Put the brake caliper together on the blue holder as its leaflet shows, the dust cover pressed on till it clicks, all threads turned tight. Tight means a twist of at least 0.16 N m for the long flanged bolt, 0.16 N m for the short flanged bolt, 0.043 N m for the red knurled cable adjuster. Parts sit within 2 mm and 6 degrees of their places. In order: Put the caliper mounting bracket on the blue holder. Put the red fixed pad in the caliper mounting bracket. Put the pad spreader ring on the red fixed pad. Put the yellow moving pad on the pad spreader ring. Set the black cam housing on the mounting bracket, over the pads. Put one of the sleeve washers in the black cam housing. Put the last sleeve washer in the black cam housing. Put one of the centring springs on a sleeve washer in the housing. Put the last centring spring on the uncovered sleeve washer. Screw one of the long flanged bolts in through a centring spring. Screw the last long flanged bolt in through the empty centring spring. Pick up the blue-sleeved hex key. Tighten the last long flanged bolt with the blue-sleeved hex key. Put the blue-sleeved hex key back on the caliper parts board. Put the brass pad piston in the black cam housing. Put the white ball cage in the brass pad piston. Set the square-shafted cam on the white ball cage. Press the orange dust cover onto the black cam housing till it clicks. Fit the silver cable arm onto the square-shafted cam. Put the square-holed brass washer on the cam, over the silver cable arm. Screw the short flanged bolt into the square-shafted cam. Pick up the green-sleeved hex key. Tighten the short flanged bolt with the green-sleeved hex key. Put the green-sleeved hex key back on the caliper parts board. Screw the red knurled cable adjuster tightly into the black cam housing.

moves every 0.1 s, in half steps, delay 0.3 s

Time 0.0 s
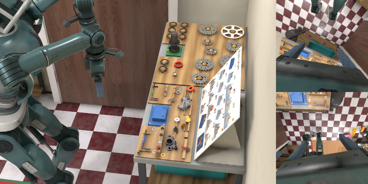C542 R448775573500600500508500400110e390718526 L434784640500600500494500600110e421741714

hold
B504500497
B514500491
B528501483
B541501475
B550501468
B557500463
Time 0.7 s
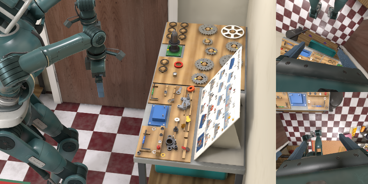C542 R450775571501600500506500400110e391718526 L437784639501600500495500600110e425741713

B560500461
B560500462
B556500465
B549501469
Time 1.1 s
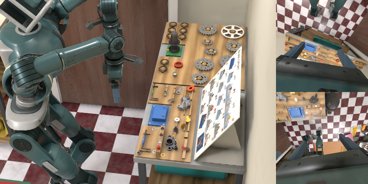C542 R467775563500600500496500400110e402718524 L461784631500600500506500600110e453741707

B539501475
B527500482
B513500491
hold
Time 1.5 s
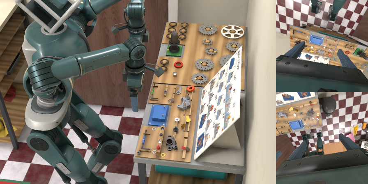C542 R484776552500600500485500401110e415718520 L485784620500600500516500599110e486741696

hold
hold
hold
hold
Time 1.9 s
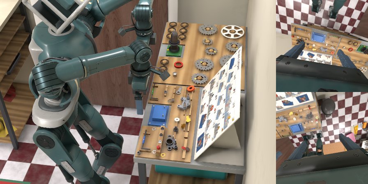C542 R487775549500600500483500401110e419718518 L489784618500600500518500598110e495741692

hold
hold
R500506500 L500506500
R500520500e500518500 L500520500e500518500
R500536500e500536500 L500536500e500536500
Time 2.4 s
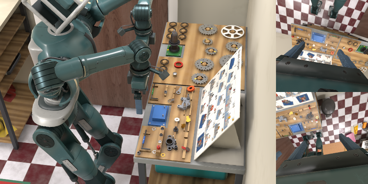C542 R487775549500600500483500401110e419718518 L489784618500600500518500598110e495741692

R500546500e500544500 L500546500e500546500
R500548500e502544499 L502548499e502546499
R500544500e502542499 L500544500e500542500
R500534500e498540501 L500532500e498536501
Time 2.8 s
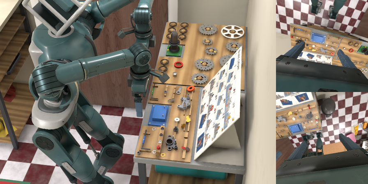C542 R487780549500600500483500401110e419722518 L489789618500600500518500598110e495745692

R500516500e499526503 L500516500e497522499
hold
hold
hold
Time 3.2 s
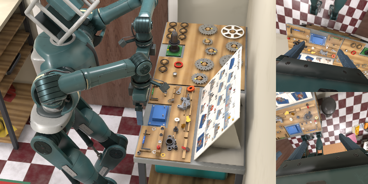C542 R487790549500600500483500401110e419731518 L489798618500600500518500598110e495754692

hold
hold
E512512
E533534
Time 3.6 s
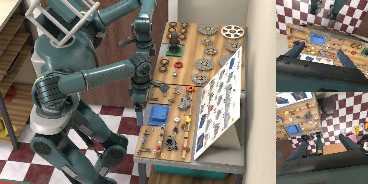C542 R487790549500600500483500401110e419732518 L489798618500600500518500598110e495755692

E550551
E550551
hold
hold
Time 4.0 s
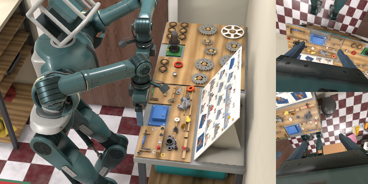C542 R487790549500600500483500401110e419732518 L489798618500600500518500598110e495755692

hold
hold
hold
hold
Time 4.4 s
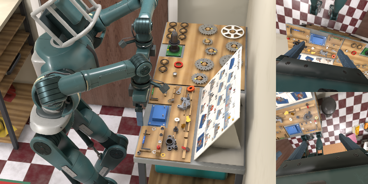C542 R487790549500600500483500401110e419732518 L489798618500600500518500598110e495755692

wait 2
R499500496
R497498492500502498500
R495494485500506498500
R492492479502508498500e481500495
R491492473502510498500e475502494
R486490468501512496500e470504491
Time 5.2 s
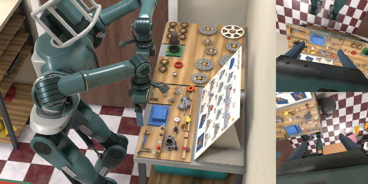C542 R486790548501600500482500402110e418732518 L489798618500600500518500598110e495755692

R483488462501514496500e463506488
R481490459501514496500e461510487
R478492455503516493500e457514485
R475492452505518493500e452516484
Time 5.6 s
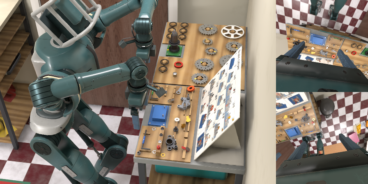C542 R484788543503600501475502403110e413733516 L489798618500600500518500598110e495755692

R471492452507518495500e452520484
R469496453507518495500e452526482
R469502453509518494500e450532482
R468506457511518494500e452538482
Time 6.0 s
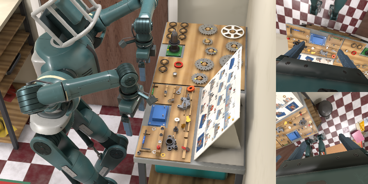C542 R480786533508600503464506407110e403736512 L489798618500600500518500598110e495755692

R467510461511516494500e454544480
R469516465513514496500e458546479
R472522470515514495500
R476528478518512497500
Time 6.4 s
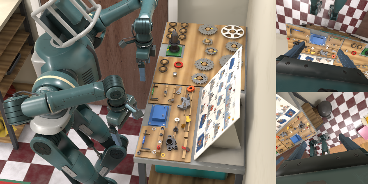C542 R473786523514599510452516414110e392744508 L489798618500600500518500598110e495755692

R481530487518508497500e478560480
R489532494518504497500e486562480
R494534501518502499500e495562481
R500534510516498499500e505560481
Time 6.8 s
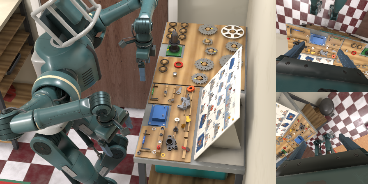C542 R467790516519596520444528422110e383755504 L489798618500600500518500598110e495755692

R505534519516494499500e511564480
R512532524514492500500e525558481
R517528529512490500500e534550484
R521524537510488500500e536548484
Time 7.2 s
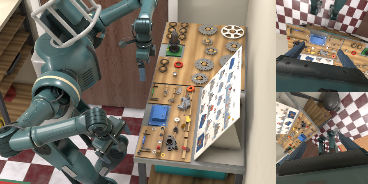C542 R466798517522592533444539427110e382769499 L489798618500600500518500598110e495755692

R523518541506486501500e544540484
R524514544504482501500
R524510546500482502500
R524506544498482502500e556514494 Le500500498
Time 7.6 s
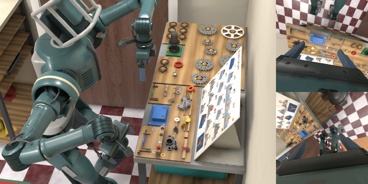C542 R469804523519588543450547427110e388781495 L489798618500600500518500598110e495755692

R522502543494482503500e555504498
R522498543492482501500e555492498 Le500500500
R519498541488482502500e551486503
R516494536486484500500e547482504
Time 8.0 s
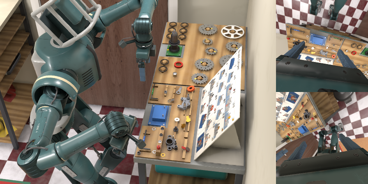C542 R474806533511588546459546421110e400786494 L489798618500600500518500598110e495755692

R514494532486486500500e546478506
R511492527484486501500e540470507
R510490521482488501500e536468508
R507490517482490501500e534468510
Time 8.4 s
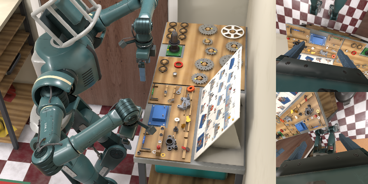C542 R478805542504592539470538413110e412784494 L489798618500600500518500598110e495755692

R507490515482492501500e528464511
R506490509482494499500e520462511
R503490506482494499500e518466511
R503490504484496501500e516468511
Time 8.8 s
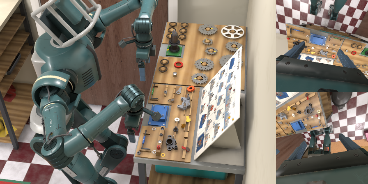C542 R480803547500597526478525406110e420777496 L489798618500600500518500598110e495755692

R502490502486498500500e512468512
R502490500486498500500e510472510
R500492500488498500500e506476509
R500494500490498500500e503480508
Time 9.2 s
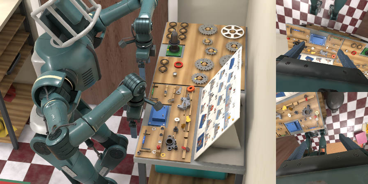C542 R481801548500599512482512402110e424769498 L489798618500600500518500598110e495755692

R502494500492498499500
R502494498496500499500
R500498498498500498500
hold
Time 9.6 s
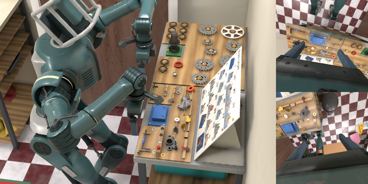C542 R482800548499600503483503401110e426764500 L489798618500600500518500598110e495755692

hold
L519520503500502500465
L541542505500506500500
L563558509500508500500
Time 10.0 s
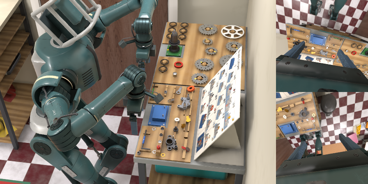C542 R482799548500600500484500401110e426763500 L489798618500600500518500598110e495755692

L575570511500508500500
L579576510500510500500
L579576510500510500500
L579576510500510498500
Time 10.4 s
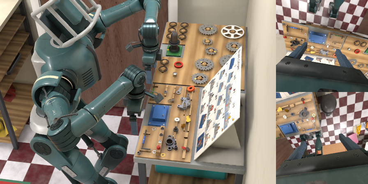C542 R482799548500600500484500401110e426763500 L497806619500600500522500598091e497761694

L577576511500510498500e508540501
L577576511500510500500e507538495
L575572509500508500500e507534484
L556560506500506498500e506530487
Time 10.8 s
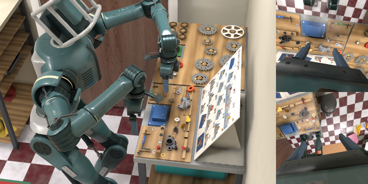C542 R482799548500600500484500401110e426763500 L515823621500600500529500596075e500772695

L533544504500504498500
L514524501
R500500500
hold
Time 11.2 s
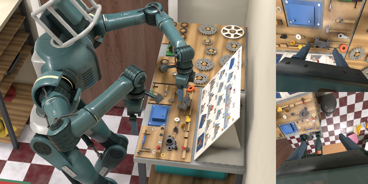C542 R482799548500600500483500401110e426763500 L530838623499600500535500594075e502780693

hold
hold
hold
L502504498500502498500
L503510493
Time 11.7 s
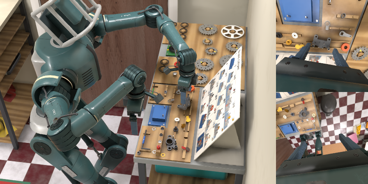C542 R482799548500600500483500401110e426763500 L532842623500600500536500593075e502781692

L503516493
L502518498
L500518502
L500518502
L500514500
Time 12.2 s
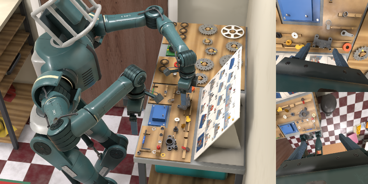C542 R482799548500600500483500401110e426763500 L533843622500600500537500593075e502782691

L500506500500500500480
hold
L500500500
hold
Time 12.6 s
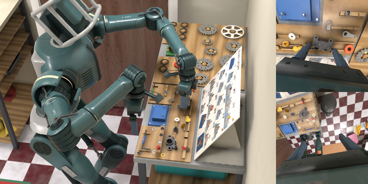C542 R482799548500600500484500401110e426763500 L533847622500600500537500593075e502784691

hold
hold
hold
hold
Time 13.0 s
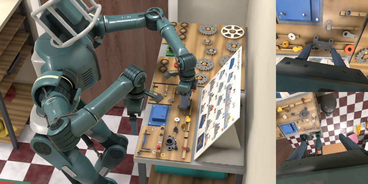C542 R482799548500600500484500401110e426763500 L533847622500600500537500593064e502784691

hold
L500496500
L500490500
L500482500
L500480500
L500478500
L500478500500496500500
L493474497500478500500
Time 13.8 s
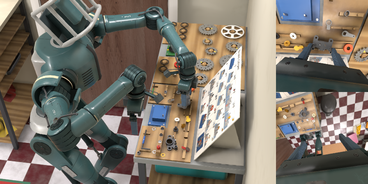C542 R482799548500600500483500401110e426763500 L533845622500600500537500593064e502783691

L484474493500458500500
L478482490500436500500
L474492488498422500500
L472498489498416500500
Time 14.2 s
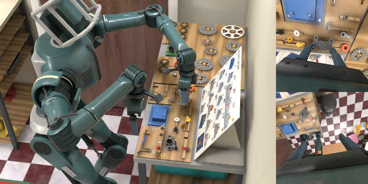C542 R482799548500600500483500401110e426763500 L532839622501600500525500597064e502781691

L472498491500414500500
L472498489500414502500e499486494
L471498487498414500500
L472498489498414500500
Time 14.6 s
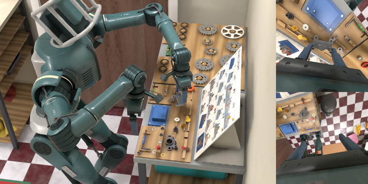C542 R482799548500600500484500401110e426763500 L526838620501600500467501594064e502779691

L472498489500414500500
L472500489500414502500
L472500489500414500500
L469498487500414500500
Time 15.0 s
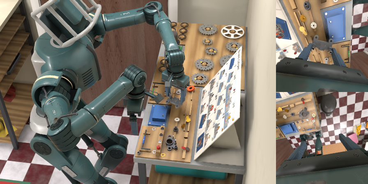C542 R482799548500600500483500401110e426763500 L520838617500600499416501554064e502776691

L471498487498414500500e498482488
L472498489498414500500
L472498489500414500500
L472498489500414502500
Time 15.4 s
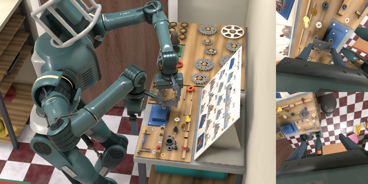C542 R482799548500600500484500401110e426763500 L513838614500600500400500492064e501775689

L472498489500414500500
L472498489500414500500
L472498489498418500500
L478508492498432500500
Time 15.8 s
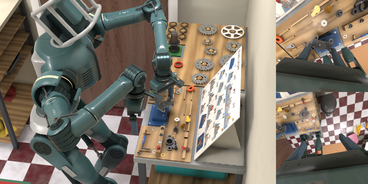C542 R482799548500600500484500401110e426763500 L507837612500600500426500432064e501771687

L484516493500450500500e498492488
L491512495500474502500
hold
L500500500500498500500
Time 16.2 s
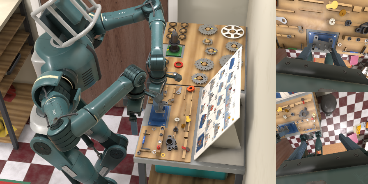C542 R482799548500600500484500401110e426763500 L501838610501600499474499404064e500769685

hold
hold
L498502502
L499508504
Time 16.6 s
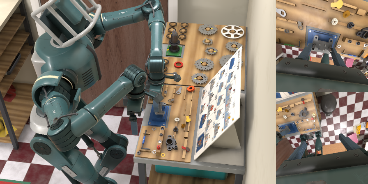C542 R482799548500600500483500401110e426763500 L501840610500600500481500402064e500768684

L499510504
L500506502
L500506500
L500506500
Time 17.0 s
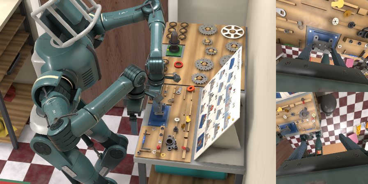C542 R482799548500600500484500401110e426763500 L500841610500600500481500402064e500769684

L500506500
L500504500
hold
hold
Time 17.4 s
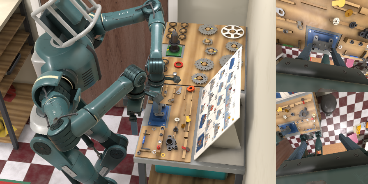C542 R482799548500600500484500401110e426763500 L500842610500600500481500402064e501769684

R521520504501500504460 L500504500
R544544510501498508460e539494515 L500510500
R564564515504496511460 L500512500
R572576518504496511460 L500508500500500502511
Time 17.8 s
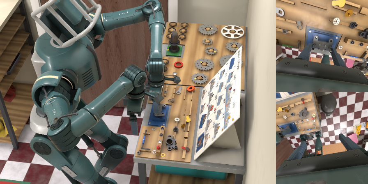C542 R482799548500600500483500401109e426763500 L500842610501600500481500402064e501770684

R576582519504496511460 L500504500
R581582520506494511460
R581580520506494511460 L500496500
R578580519504496511461 L500484502
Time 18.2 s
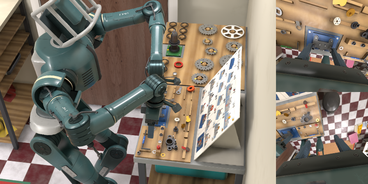C542 R496814552491600503486501401073e438763505 L500845610500600500481500402070e501771684

R578580519504496511500e580540563 L501462506
R574578517506494511500e573540568 L505446519
R553570513505496507500 L514458558
R528556507 L523478597
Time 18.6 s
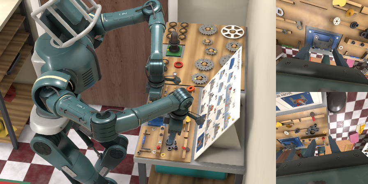C542 R514831556480598506489504401037e456770515 L500842611500600500481500402075e501770684

R511530504500500500500 L526490615
R504508501 L526494615
L526494615
R500500498 L527494617502500500500e455504599
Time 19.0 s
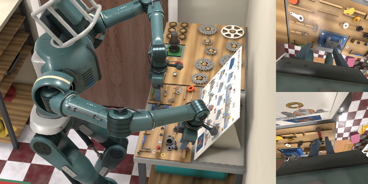C542 R524845559475596509491507401021e468779527 L504834626500600499481499402075e499766697

L527494617e448506595
L528494615e444514587
L528494615e443518577
L526494611e441516569
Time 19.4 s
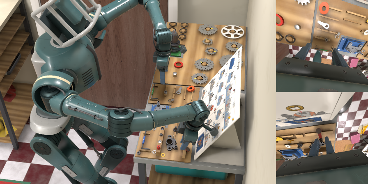C542 R524845559475596509491507401021e469780527 L511833652500600499481500402075e490768721

L520496592
L515496564
L510498533
hold
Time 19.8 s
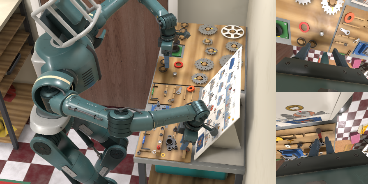C542 R524845559475596509491507401021e469780527 L516832676500600499481499402075e477771739

L500500500
hold
R500502502
R501512506500498498500
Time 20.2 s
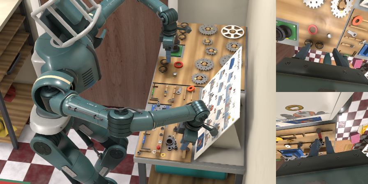C542 R524846559475596509491507401021e469780527 L518831683500600500481500402075e473773743

R504520509
R501520508500498498500
R499514504
hold
R498504500500500500479
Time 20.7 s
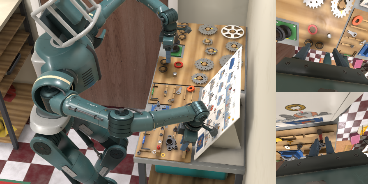C542 R524848560476597508492507401021e469781528 L518831682500600500481500402075e473773743

hold
hold
hold
hold
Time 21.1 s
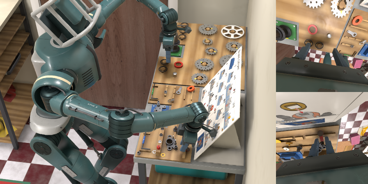C542 R524850560476597508493507400018e469781528 L518831682500600500481500402075e473773743

hold
R502498500
R502494500
R502486500
R501464504
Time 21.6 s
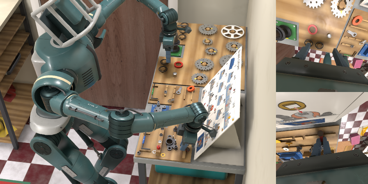C542 R524850560476597508493507400009e469782527 L518831682500600500481500402075e473773743

R496444511498500498500
R479442540496502489500
R464452569495504481500
R455472587493506475500
